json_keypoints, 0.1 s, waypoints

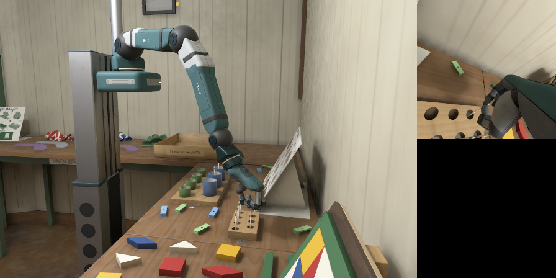R 558 -379 80, 0 0 -100, 78 -63 0, 0, tips 18 37 107, 19 53 108, 6 43 74. Base. Camera 534 -1296 456, -11 98 -17, 99 11 0
{"arm": {"points": [558.2, -379.5, 199.7, 550.7, -373.1, 79.7, 566.2, -385.7, 79.8], "thumb": [17.6, 36.5, 106.5], "index": [19.1, 52.5, 107.8], "middle": [6.3, 43.4, 73.8]}, "base": [0.0, 0.0, 0.000]}

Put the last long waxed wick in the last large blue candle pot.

{"arm": {"points": [558.2, -379.5, 211.3, 550.7, -373.3, 91.3, 566.3, -385.7, 91.3], "thumb": [18.7, 38.7, 104.6], "index": [20.1, 49.2, 106.0], "middle": [6.2, 43.5, 68.3]}, "base": [-0.8, 0.0, 0.000]}
